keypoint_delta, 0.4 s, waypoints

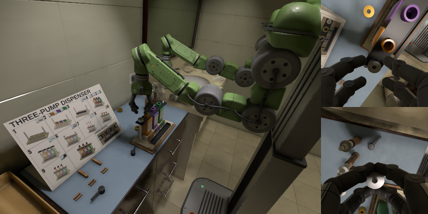R 54 428 1024, -1 100 0, 97 1 -26, 0, tips 19 -6 146, 18 6 146, -18 6 146, -18 -5 146. L -59 422 652, -1 100 0, 100 1 4, 24, tips 18 20 146, 18 -20 147, -18 -20 147, -18 20 146. Base. Camera 650, 4 52 85, 100 -8 0

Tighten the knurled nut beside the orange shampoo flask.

R492501498503501499503501499t499507497i500487494m500490495r500512495 L493504497497499501506499501t500500500i500500500m500500500r500501500 B501501501
